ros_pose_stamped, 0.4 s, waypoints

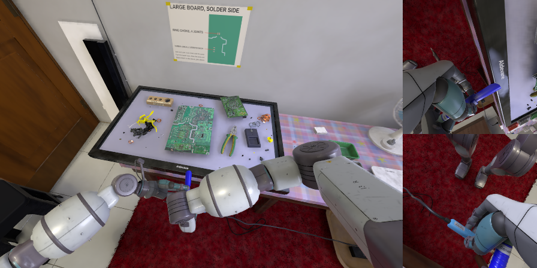R 417 39 520, 64 -10 -76, -75 11 -65, 13, tips 19 42 152, 31 74 154, 6 76 155. L 478 71 612, -1 -100 -2, -5 -2 100, 19, tips 21 -40 153, 29 -80 155, 6 -77 155. Base. Head 0 52. Camera 229 0 1323, 62 0 -78, 0 -100 0
right_pose: {position: {x: 0.4173, y: 0.0394, z: 0.5195}, orientation: {x: -0.613, y: 0.710, z: -0.263, w: 0.226}}
right_gripper: {position: 0.0128}
right_thumb: {thumb_x: 0.0192, thumb_y: 0.0422, thumb_z: 0.1525}
right_index: {index_x: 0.0306, index_y: 0.0745, index_z: 0.1543}
right_middle: {middle_x: 0.0061, middle_y: 0.0763, middle_z: 0.1549}
left_pose: {position: {x: 0.4775, y: 0.0712, z: 0.6117}, orientation: {x: 0.715, y: -0.022, z: 0.014, w: 0.698}}
left_gripper: {position: 0.0188}
left_thumb: {thumb_x: 0.0212, thumb_y: -0.0396, thumb_z: 0.1531}
left_index: {index_x: 0.0295, index_y: -0.0803, index_z: 0.1547}
left_middle: {middle_x: 0.0061, middle_y: -0.0773, middle_z: 0.1549}
base: {forward: 0.0000, left: 0.0000, turn_left: 0.000}
head: {pan: -0.001, tilt: 0.902}

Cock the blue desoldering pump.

right_pose: {position: {x: 0.4447, y: 0.0389, z: 0.5193}, orientation: {x: -0.613, y: 0.710, z: -0.263, w: 0.227}}
right_gripper: {position: 0.0000}
right_thumb: {thumb_x: 0.0226, thumb_y: 0.0707, thumb_z: 0.1414}
right_index: {index_x: 0.0295, index_y: 0.0557, index_z: 0.1471}
right_middle: {middle_x: 0.0061, middle_y: 0.0655, middle_z: 0.1502}
left_pose: {position: {x: 0.4968, y: 0.0702, z: 0.6135}, orientation: {x: 0.717, y: -0.024, z: 0.014, w: 0.697}}
left_gripper: {position: 0.0040}
left_thumb: {thumb_x: 0.0217, thumb_y: -0.0546, thumb_z: 0.1489}
left_index: {index_x: 0.0293, index_y: -0.0722, index_z: 0.1525}
left_middle: {middle_x: 0.0064, middle_y: -0.0700, middle_z: 0.1520}
base: {forward: -0.0002, left: 0.0000, turn_left: 0.000}
